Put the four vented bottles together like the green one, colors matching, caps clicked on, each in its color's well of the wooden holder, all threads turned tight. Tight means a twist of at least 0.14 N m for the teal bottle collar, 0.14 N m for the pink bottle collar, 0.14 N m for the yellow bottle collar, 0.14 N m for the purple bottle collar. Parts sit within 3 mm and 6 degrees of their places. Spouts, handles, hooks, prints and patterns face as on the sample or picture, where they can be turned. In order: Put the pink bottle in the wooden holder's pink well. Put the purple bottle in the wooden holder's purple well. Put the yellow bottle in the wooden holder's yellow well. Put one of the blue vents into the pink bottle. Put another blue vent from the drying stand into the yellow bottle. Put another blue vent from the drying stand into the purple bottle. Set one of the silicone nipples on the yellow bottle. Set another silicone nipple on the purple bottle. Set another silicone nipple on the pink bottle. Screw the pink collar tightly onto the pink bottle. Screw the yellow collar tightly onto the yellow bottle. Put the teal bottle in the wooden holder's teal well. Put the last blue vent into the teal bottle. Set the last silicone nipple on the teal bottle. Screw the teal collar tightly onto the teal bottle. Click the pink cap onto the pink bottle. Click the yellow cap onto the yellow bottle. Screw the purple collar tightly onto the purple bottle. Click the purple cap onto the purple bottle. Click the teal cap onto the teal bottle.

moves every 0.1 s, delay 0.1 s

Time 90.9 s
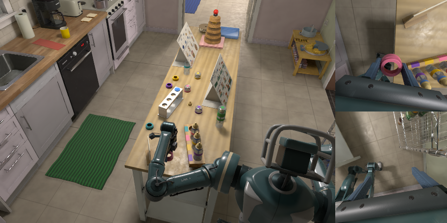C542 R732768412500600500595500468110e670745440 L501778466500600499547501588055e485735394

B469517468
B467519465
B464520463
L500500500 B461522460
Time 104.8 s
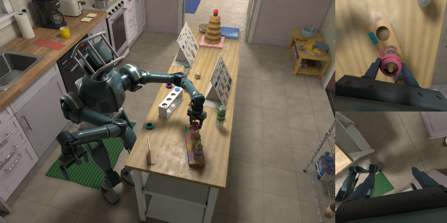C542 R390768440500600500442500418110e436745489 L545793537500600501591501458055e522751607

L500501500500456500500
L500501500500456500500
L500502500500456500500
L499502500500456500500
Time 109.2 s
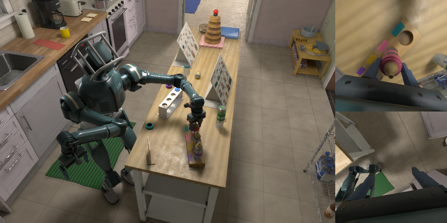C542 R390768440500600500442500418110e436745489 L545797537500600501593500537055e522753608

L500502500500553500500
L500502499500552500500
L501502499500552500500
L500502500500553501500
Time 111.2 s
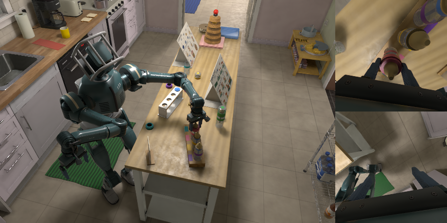C542 R390768440500600500442500418110e436745489 L545798537500600500412500452060e522751608

hold
hold
L500499500500498500500
L500499500500485500500
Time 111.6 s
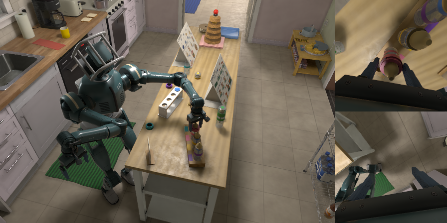C542 R390768440500600500442500418110e436745489 L545798537500600500413500451064e522751608

L500499500500470500500
L500500500500459500500
L500499500500452500500
L500499500500449500500e500498501
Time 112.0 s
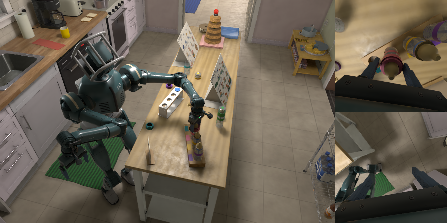C542 R390768440500600500442500418110e436745489 L545798537500600501460501408064e522751608

L500499500500448500500
L500499500500447500500
L500500500500448500500
L500500500499448500500
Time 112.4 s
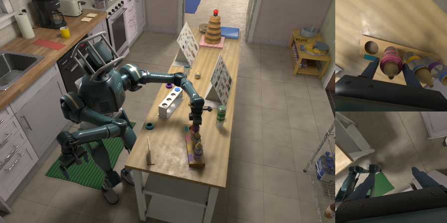C542 R390768440500600500442500418110e436745489 L545798537500600501526501404064e522751608

L500500500499448500500
L500500500500449500500
L500500500500448500500
L500500500500448500500
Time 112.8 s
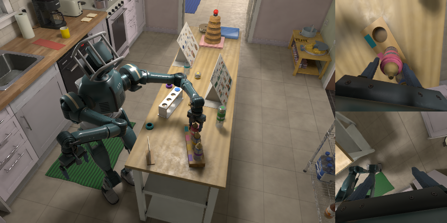C542 R390768440500600500442500418110e436745489 L545798537500600500591500458064e522752608

L500500500500448500500
L500500500500449500500
L500500500500448500500
L500500500500448500500
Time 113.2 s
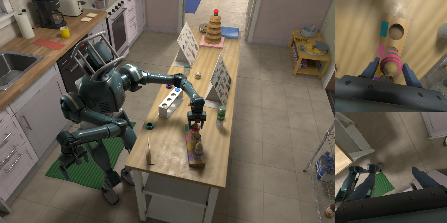C542 R390768440500600500442500418110e436745489 L545798537500600500595500532064e522753608

L500500500500448500500
L500500500500448500500
L500500499500448500500
L500500499500449500500
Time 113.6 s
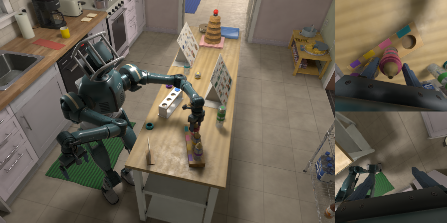C542 R390768440500600500442500418110e436745489 L545798537500600500546500589064e522755607

L500500500500448500500
L500500501500448500500
L499500500500448500500
L500500500500448500500e500500500
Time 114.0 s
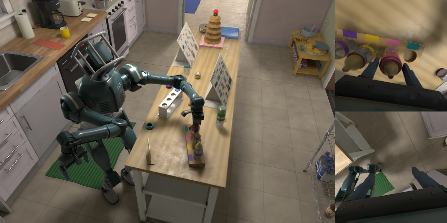C542 R390768440500600500442500418110e436745489 L545798537500600500471500596064e521756607

L500500500500449500500
L500500500500448500500
L500500500500448500500
L500500500500449500500
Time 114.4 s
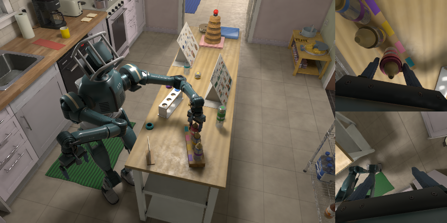C542 R390768440500600500442500418110e436745489 L545798537500600500413500549064e521757607

L500500500500450500500
L500500500500461500500
L500500500500474500500
L500500500500487500500
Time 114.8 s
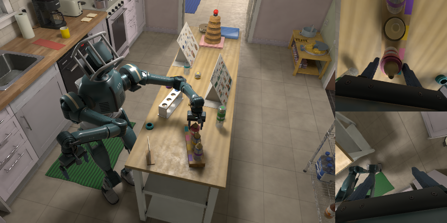C542 R390768440500600500442500418110e436745489 L545797537500600500400500503064e521758607

hold
hold
L500501500500500501480
hold
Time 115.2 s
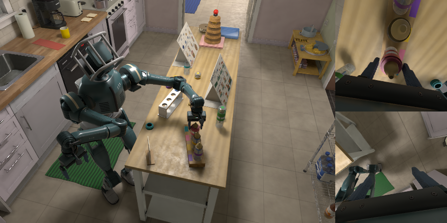C542 R390768440500600500442500418110e436745489 L545798537500600500400500499062e521758606

L500500500
hold
L500500500500501500500
L500500500500506500500
